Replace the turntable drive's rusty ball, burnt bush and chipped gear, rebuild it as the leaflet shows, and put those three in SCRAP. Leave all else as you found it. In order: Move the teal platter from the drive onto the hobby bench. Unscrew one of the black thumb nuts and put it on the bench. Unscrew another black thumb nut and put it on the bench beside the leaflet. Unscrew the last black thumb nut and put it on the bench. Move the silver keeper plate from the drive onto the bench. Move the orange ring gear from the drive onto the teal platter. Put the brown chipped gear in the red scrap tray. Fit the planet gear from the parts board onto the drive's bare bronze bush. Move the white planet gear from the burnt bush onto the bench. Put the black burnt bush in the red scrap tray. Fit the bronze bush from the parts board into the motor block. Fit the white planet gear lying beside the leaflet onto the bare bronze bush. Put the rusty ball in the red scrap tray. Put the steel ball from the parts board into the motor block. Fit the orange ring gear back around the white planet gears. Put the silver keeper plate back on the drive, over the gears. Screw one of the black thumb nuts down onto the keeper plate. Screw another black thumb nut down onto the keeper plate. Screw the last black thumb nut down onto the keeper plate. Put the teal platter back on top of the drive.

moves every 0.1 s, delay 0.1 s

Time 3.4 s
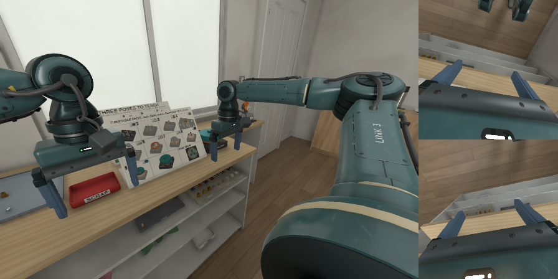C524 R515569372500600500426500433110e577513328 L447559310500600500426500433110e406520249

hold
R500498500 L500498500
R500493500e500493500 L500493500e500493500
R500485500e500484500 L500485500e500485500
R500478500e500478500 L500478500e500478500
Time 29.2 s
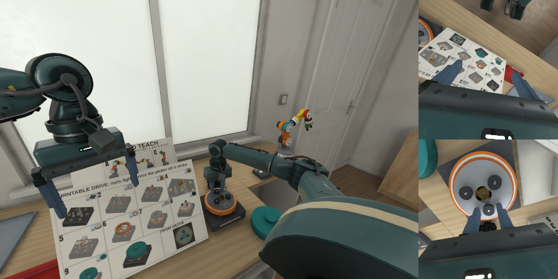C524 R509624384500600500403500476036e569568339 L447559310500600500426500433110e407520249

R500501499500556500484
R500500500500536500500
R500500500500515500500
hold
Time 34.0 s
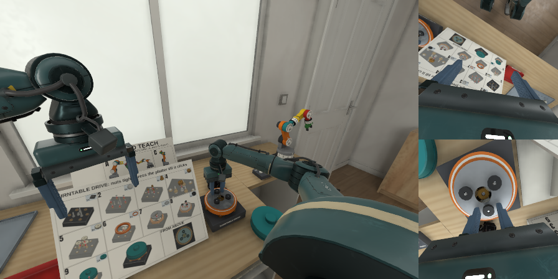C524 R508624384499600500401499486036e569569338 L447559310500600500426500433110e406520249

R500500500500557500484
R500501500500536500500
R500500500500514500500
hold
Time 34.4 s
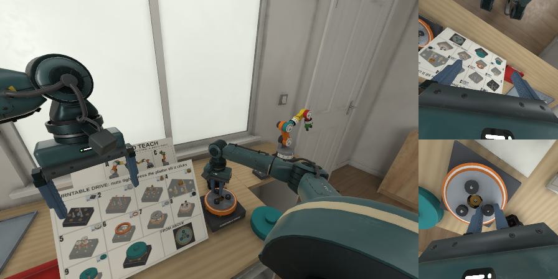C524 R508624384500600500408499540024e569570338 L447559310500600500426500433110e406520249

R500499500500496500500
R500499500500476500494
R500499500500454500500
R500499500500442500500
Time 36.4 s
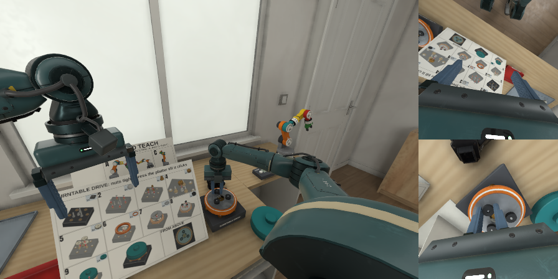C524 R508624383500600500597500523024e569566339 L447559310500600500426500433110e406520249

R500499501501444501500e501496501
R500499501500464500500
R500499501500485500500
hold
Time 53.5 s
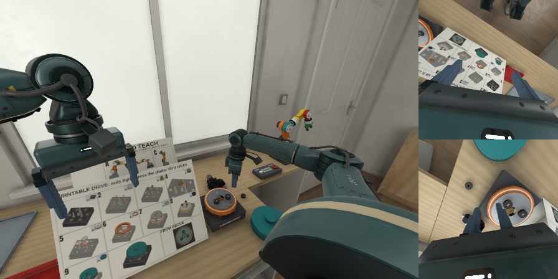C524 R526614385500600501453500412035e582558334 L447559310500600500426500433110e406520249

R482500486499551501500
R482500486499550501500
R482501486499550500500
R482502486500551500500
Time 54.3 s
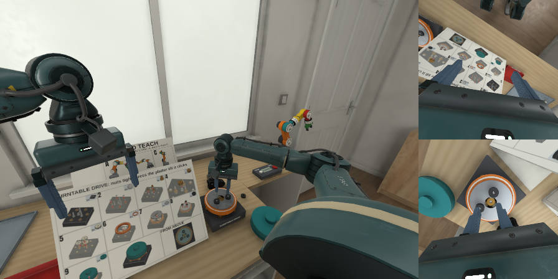C524 R512615374500600500404500527035e577561336 L447559310500600500426500433110e406520249

R489511491500532501500
R493510495500519500500
hold
R500501500499502500500
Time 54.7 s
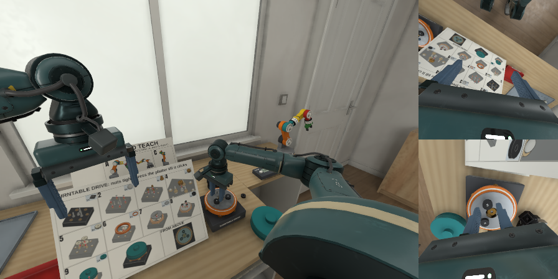C524 R507618370500600501427499569035e575564337 L447559310500600500426500433110e406520249

hold
hold
R500506500
R501514499
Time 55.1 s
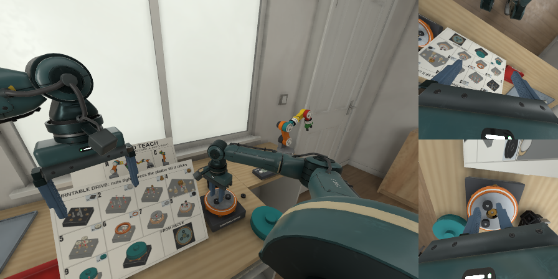C524 R507619370500600500429500570035e575565337 L447559310500600500426500433110e406520249

R502516499e502500499
R501511500500500500485
R500505500
hold
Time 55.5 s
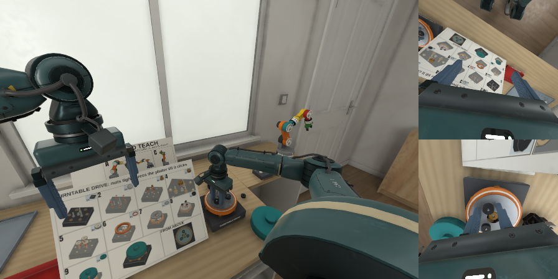C524 R508624370500600500429500570026e575565336 L447559310500600500426500433110e406520249

hold
hold
R500501500500484500495
R500501500500461500500
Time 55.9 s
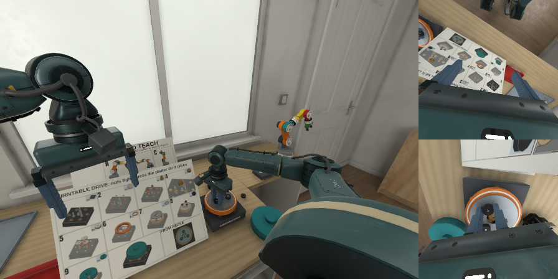C524 R508624370500600500424500564024e575565336 L447559310500600500426500433110e407520249

R500501500500444500500
R500501499500439500500
R501501499500438501500
R501501499500438501500
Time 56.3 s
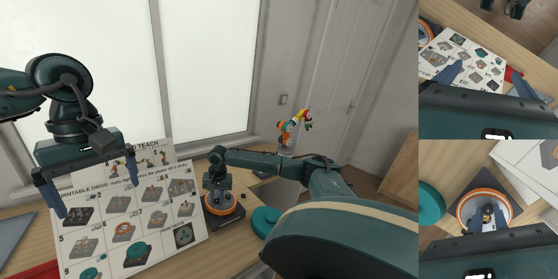C524 R508624370499600500401499487024e575565336 L447559310500600500426500433110e407520249

R501501499500437500500
R501501499500438500500e500495501
R502501499500438499500
R502501500500438499500
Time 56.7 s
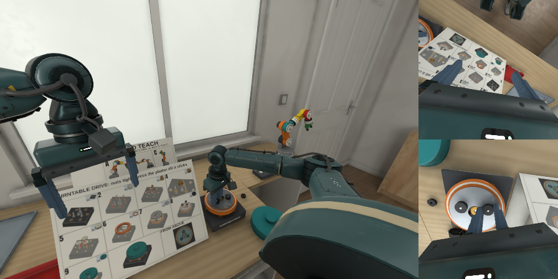C524 R507624370499600500439499421024e575564337 L448559310500600500426500433110e407520249

R502501500501438500500
R502501500501439500500
R502501500501439500500
R502501501501438499500
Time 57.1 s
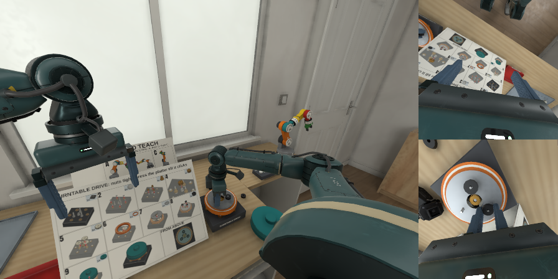C524 R507624369499600499522500403024e575563337 L447559310500600500426500433110e407520249

R502501501501438499500
R502500501501438500500
R502500502501438500500
R502501502501438500500
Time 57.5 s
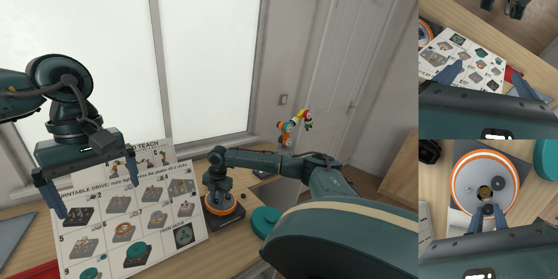C524 R508624369500600499590500456024e575563337 L447559310500600500426500433110e407520249

R501501502501438500500e500496501
R501501502501439501500
R501500502501438501500
R501500502501438501500
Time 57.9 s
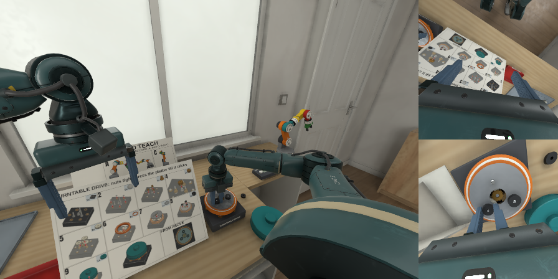C524 R508624369500600499586501551024e575562337 L447559310500600500426500433110e407520249

R500500502500453500500
R500500502500478500500
hold
hold
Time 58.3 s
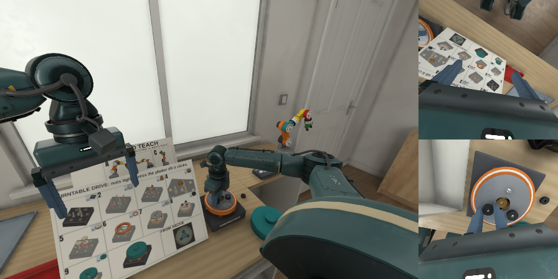C524 R508624369500600499557501582024e575562337 L447559310500600500426500433110e406520249

R500501501501525501512
R500501501501549500500
R500500501500561500500
R499499501500562500500e500499500
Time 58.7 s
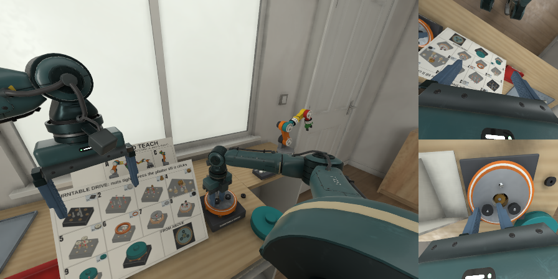C524 R508624370500600500592500540036e575563337 L447559310500600500426500433110e406520249

R500499500500562500500
R500500500500562500500
R500501500500562500500
R500500500500562500500
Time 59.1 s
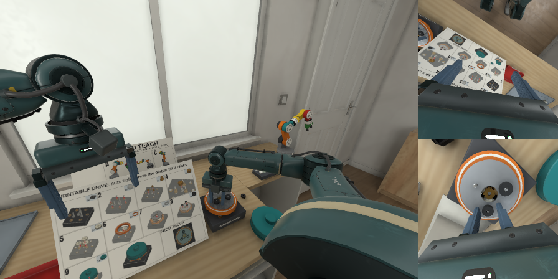C524 R508624370500600500589500454036e575563337 L447559310500600500426500433110e406520249

R500500500499563500500
R500500500499563500500
R500500500500562500500e501499500
R500500500500562500500
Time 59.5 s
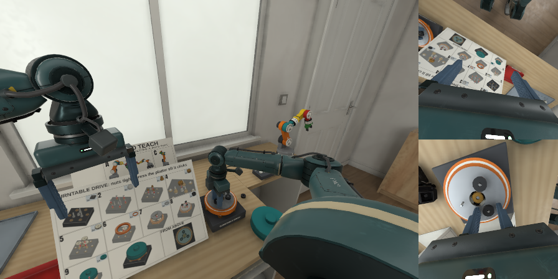C524 R508624370499600500520500402036e575563337 L447559310500600500426500433110e406520249

R500499500500562500500
R500500500499562500500
R500501500499562500500
R500501500499562500500
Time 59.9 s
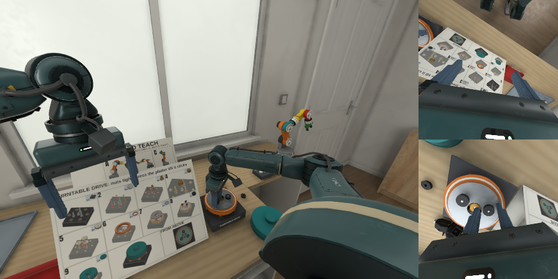C524 R508624370499600500436499423036e575564336 L447559310500600500426500433110e406520249

R500500500500562499500
R500500500500562499500e500499500
R500500500500562500500
R500499500500562500500
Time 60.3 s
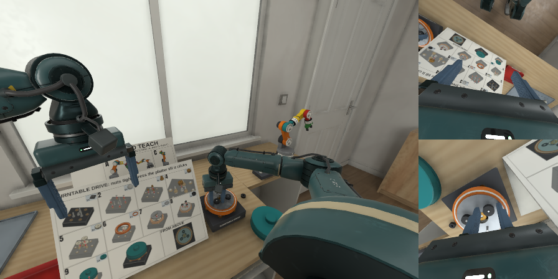C524 R508624370500600500400500500036e575564336 L448559310500600500426500433110e406520249

R500500500500562500500
R500500500500558500484
R500500500500538500500
R500500500
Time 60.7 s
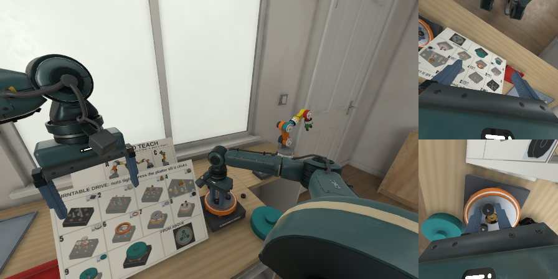C524 R508624370500600500428500569024e575566336 L447559310500600500426500433110e406520249

hold
R500500500500496500500
R500500500500475500495
R500500500500453500500
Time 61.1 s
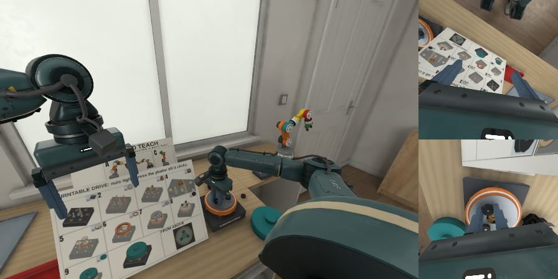C524 R508624370500600500420500560024e575566336 L447559310500600500426500433110e406520249

R500500500500441500500
R500500499500438500500e501495501
R501500499500438500500
R501500499500438500500
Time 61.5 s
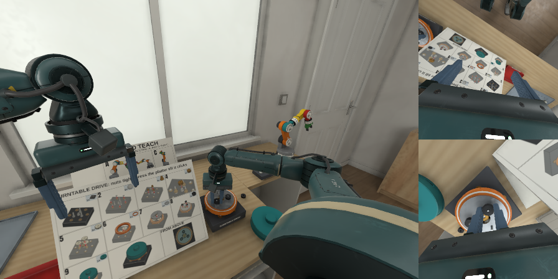C524 R508624370500600500402500479024e575564337 L447559310500600500426500433110e407520249

R501500499500438500500
R501500500500438500500
R502500500500438500500
R502500500500438500500
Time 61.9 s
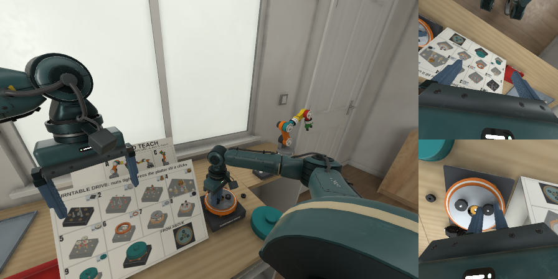C524 R507624370500600500455500411024e575564337 L447559310500600500426500433110e407520249

R502500500500438500500
R502500500500438500500
R502500501500438500500e500495501
R502500501500438500500
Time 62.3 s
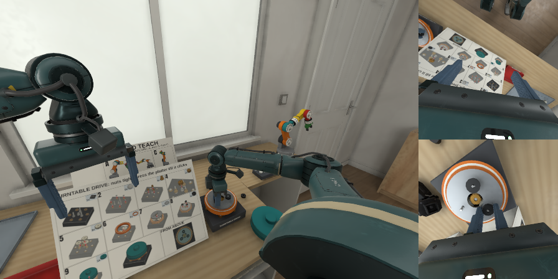C524 R507624369499600499541500409024e575563337 L448559310500600500426500433110e407520249

R502500501501438500500
R502500501501438500500
R502500502501438500500
R502500502501438500500
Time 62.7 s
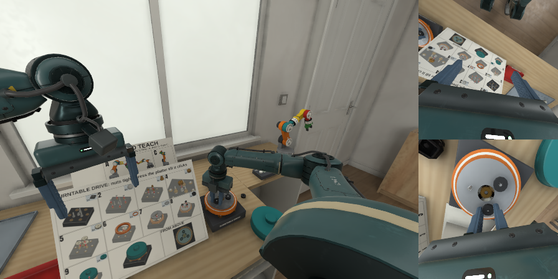C524 R508624369500600499593500464024e575563337 L448559310500600500426500433110e407520249

R501500502501438500500
R501500502501438501500
R501500502501438501500
R501500502501442501500
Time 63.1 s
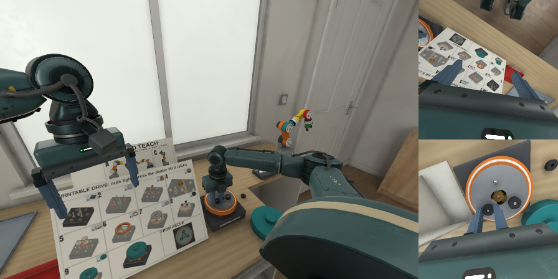C524 R508624369500600499587501550024e575562337 L447559310500600500426500433110e406520249

R500500502500463500500
R500500501500486500500
hold
hold
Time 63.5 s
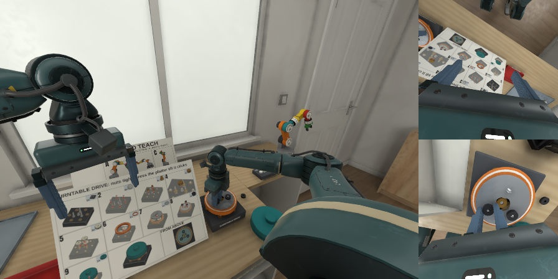C524 R508624369500600499557501582024e575562337 L447559310500600500426500433110e406520249

R500500501501525500512e501497500
R500500501500549500500
R500500501500561500500
R500500500500562500500
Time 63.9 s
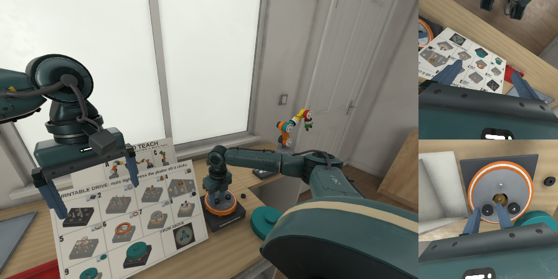C524 R508624370500600499592500540036e575562337 L447559310500600500426500433110e406520249

R500500500500562500500
R500500500500562500500
R500500500500562500500
R500501500500562500500e501498500
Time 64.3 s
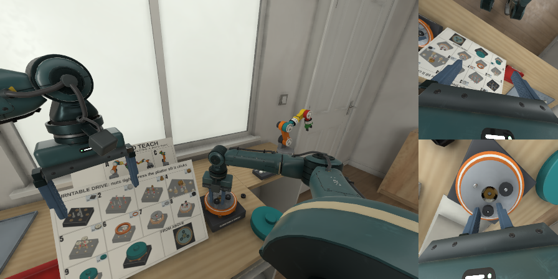C524 R508624370499600500589500454036e575563337 L447559310500600500426500433110e406520249

R500500500500562500500
R500499500499562500500
R500500500499562500500
R500501500499562500500
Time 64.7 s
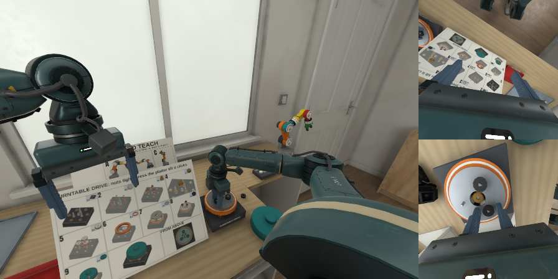C524 R508624370499600500520500402036e575563337 L447559310500600500426500433110e406520249

R500500500500562499500
R500500500500562499500
R500500500500562500500
R500500500500562500500
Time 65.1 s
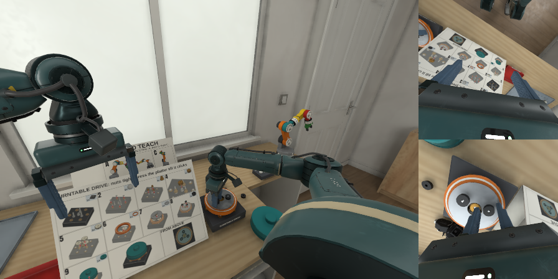C524 R508624370500600500437500423036e575564336 L447559310500600500426500433110e406520249

R500500500500562500500e501498500
R500500500499562500500
R500500500500563500500
R500500500500562500500
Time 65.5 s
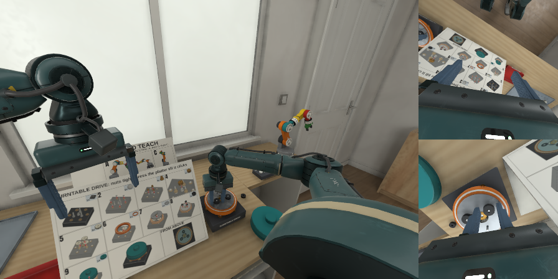C524 R508624370500600500400500501036e575564337 L447559310500600500426500433110e406520249

R500500500500562500500
R500500500500558500484
R500500499500538500500
hold
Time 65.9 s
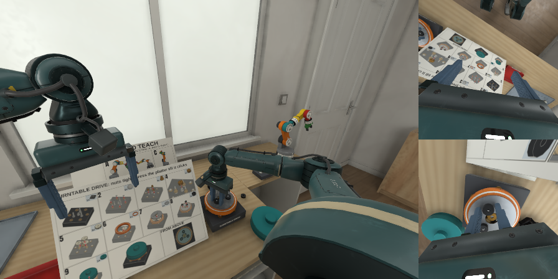C524 R508624370500600500428500569024e575565336 L447559310500600500426500433110e406520249

hold
R500500500500496500500
R500500500500475500495
R500500500500452500500
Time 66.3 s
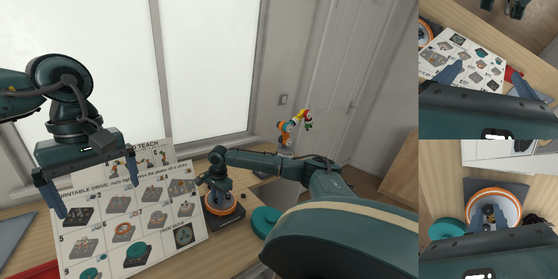C524 R508624370500600500420500561024e575565336 L447559310500600500426500433110e406520249

R500500499500441500500
R500500499500439500500
R501500499500438500500e501495501
R501500499500437500500
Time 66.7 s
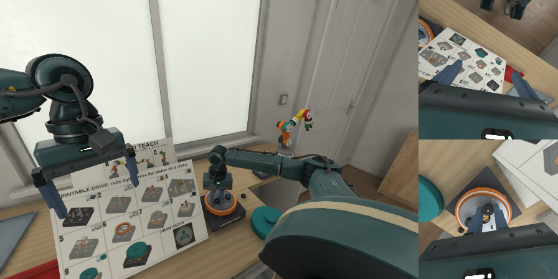C524 R508624370499600500402500479024e575564336 L447559310500600500426500433110e407520249

R501500499500438500500
R501500499500438500500
R502500499500438500500
R502500500500438500500
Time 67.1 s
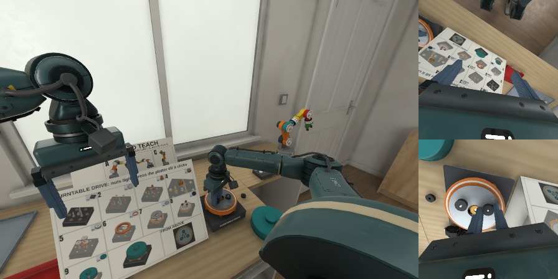C524 R507624370499600500445499416024e575564337 L447559310500600500426500433110e407520249

R502500500500438500500
R502500500500438499500
R502500501501438499500e500495501
R502500501501438500500
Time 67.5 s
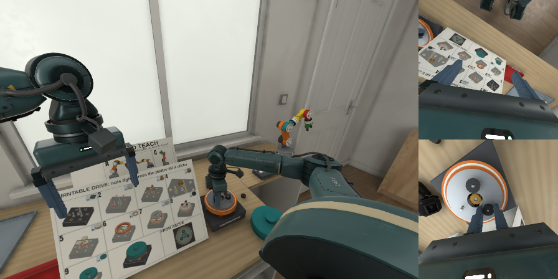C524 R507624369499600499541500409024e575563337 L448559310500600500426500433110e407520249

R502500501501438500500
R502500501501438500500
R502500502501438500500
R502500502501438500500
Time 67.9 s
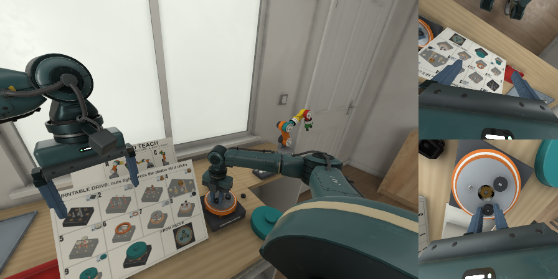C524 R508624369499600499597500474024e575562337 L448559310500600500426500433110e407520249

R501500502501438500500
R501500502501438500500
R501500502501438501500
R501500502501442501500
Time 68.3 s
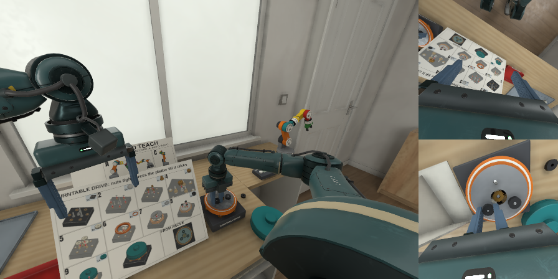C524 R508624369500600499581501559024e575562337 L447559310500600500426500433110e407520249

R500500502501463500500
R500500501500485500500
hold
hold
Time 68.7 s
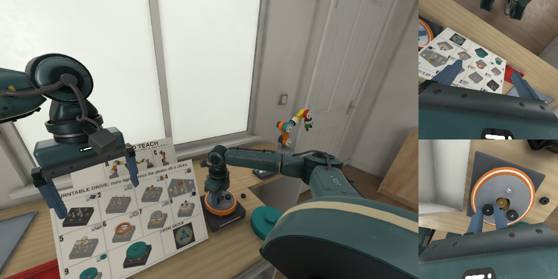C524 R508624369500600499557501582024e575562337 L447559310500600500426500433110e406520249

R500500501500525500512e499497501
R500500501500550500500
R500500501500562500500
R500500500500562500500
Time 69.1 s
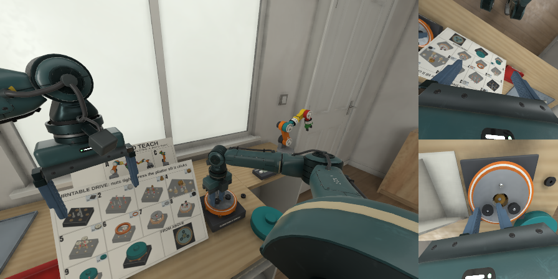C524 R508624370500600500592501540036e575562337 L447559310500600500426500433110e406520249

R500500500500562500500
R500500500500562500500
R500500500500562500500
R500500500499562500500
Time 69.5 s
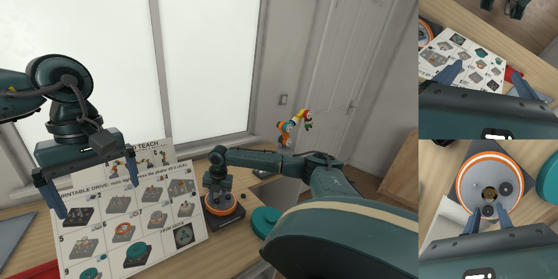C524 R508624370499600500593501464036e576563337 L447559310500600500426500433110e406520249

R500500500499562500500
R500500500500563499500e499499501
R500500500500562499500
R500499500500562500500
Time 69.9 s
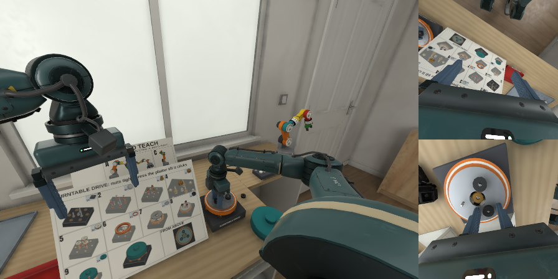C524 R508624370500600500530500405036e575563337 L447559310500600500426500433110e406520249

R500500500499562500500
R500500500499562500500
R500500500500562500500
R500500500500562500500
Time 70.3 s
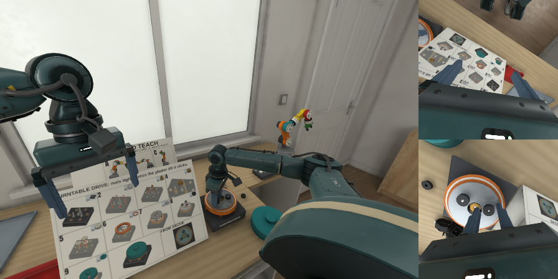C524 R508624370500600500437499423036e575564337 L447559310500600500426500433110e407520249

R500500500500562500500
R500501500500562500500e500499500
R500501500500562500500
R500500500499562500500
